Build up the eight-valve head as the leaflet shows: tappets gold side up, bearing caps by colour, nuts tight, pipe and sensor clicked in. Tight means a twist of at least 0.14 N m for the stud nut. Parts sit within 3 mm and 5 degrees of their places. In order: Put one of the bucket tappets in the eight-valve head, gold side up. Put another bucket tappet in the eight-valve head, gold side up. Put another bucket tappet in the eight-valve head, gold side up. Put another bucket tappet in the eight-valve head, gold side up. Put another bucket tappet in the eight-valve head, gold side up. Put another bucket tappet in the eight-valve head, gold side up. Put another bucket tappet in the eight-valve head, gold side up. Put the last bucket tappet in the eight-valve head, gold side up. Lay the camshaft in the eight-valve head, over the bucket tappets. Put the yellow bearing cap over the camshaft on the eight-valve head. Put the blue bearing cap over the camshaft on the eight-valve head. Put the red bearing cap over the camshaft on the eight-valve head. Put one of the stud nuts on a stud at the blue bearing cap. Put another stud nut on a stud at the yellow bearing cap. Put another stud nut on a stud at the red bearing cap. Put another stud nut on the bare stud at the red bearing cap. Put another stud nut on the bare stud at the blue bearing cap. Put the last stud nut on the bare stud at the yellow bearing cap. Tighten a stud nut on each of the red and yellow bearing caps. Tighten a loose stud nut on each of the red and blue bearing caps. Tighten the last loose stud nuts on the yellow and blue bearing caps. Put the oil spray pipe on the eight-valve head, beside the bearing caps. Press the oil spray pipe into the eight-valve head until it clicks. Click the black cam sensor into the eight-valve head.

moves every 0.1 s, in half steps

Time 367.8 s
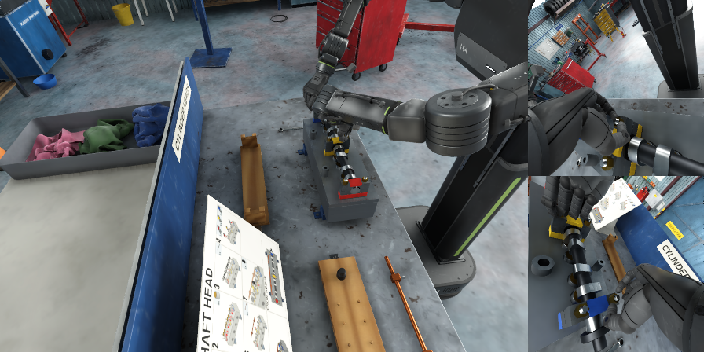C548 R534652465499600500428499431011t514523590i515557591m506536562r492534556l482533550e589578538 L551652421501600501437501422003t520472591i515451593m506462553r492464547l482465542e579587350

R504484498500494500500 L507500497499496502500t500501500i500501500
R504468498500492500500 Li500499500
R504452498 Lt500502500i499498500
R503440499 L504494498500498500500t500502500i500497500
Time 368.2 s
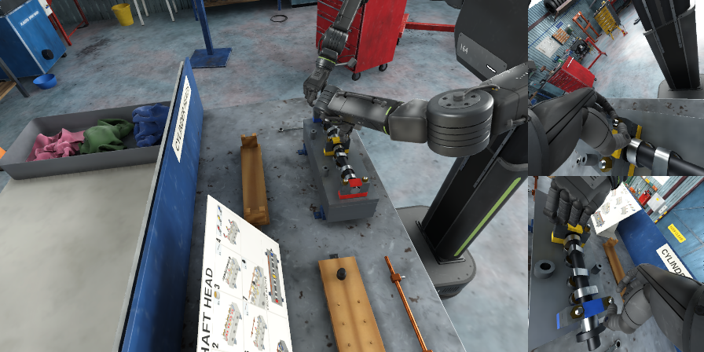C548 R535647464499600500430499428011t514523590i515557591m506536562r492534556l482533550e589576539 L552652421500600500438500421005t520474591i515450593m506462553r492464547l482465542e579587349

R503436499 L502486497t500503500i499496500
R503448499 L501470498t498505500i499493499m500501504r500501503l500501501
R502466497 L503452499t496503500i499495499m500502506l501502504
L503440499i500497499m500502506r500502504l500501503
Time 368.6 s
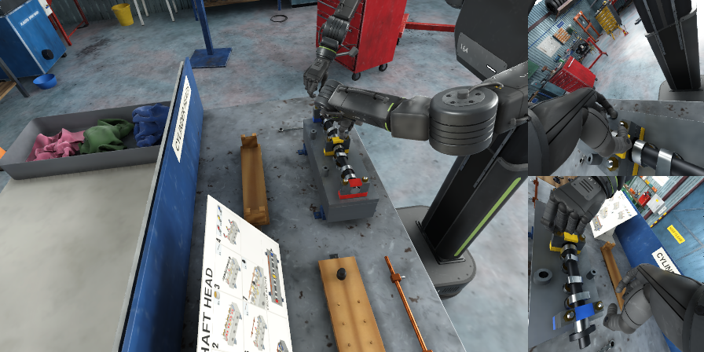C548 R535640465499600500430499428011t514523590i515557591m506536562r492534556l482533550e591573540 L552647421500600500439500421012t517478591i514443592m506464557r492465550l482466545e579585348

L503436499t497500500m500500505r500501504l500501505
L502448497m500499504r500501504
Lt498500500r500500504l501501503
L504484498r500500502l501500502
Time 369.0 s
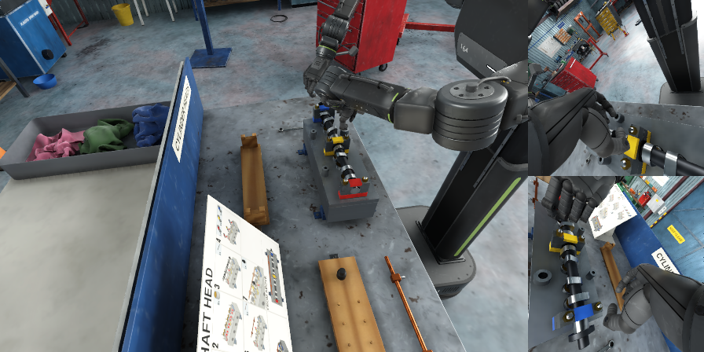C548 R534639464499600500430499428011t514523590i515557591m506536562r492534556l482533550e591573540 L552640421500600500439500421012t515478591i514443592m506463562r492466555l482467549e579581347

L503494499i500501500r500500501e496490507
R503500499 Ll500500501e497490505
hold
hold
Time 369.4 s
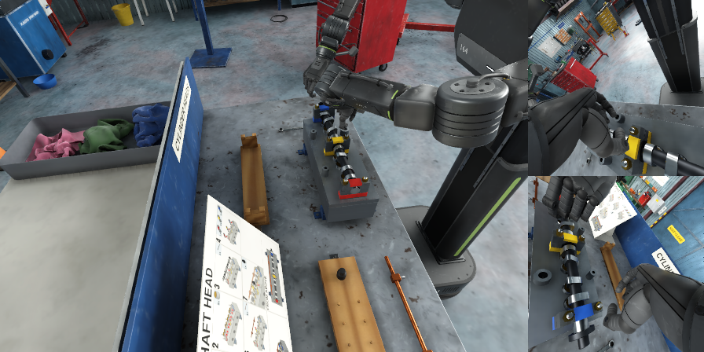C548 R534639465499600500430499428011t514523590i515557591m506536562r492534556l482533550e591573540 L552639421500600500439500421012t514478591i514444592m506463562r492466555l482467550e579579347

hold
Li500499500
Lt500502504i500495506m499500505
Lt500511511i500485512m499496521
Lt500524513i502475512m499477537
Lt500528508i503476506m498457536
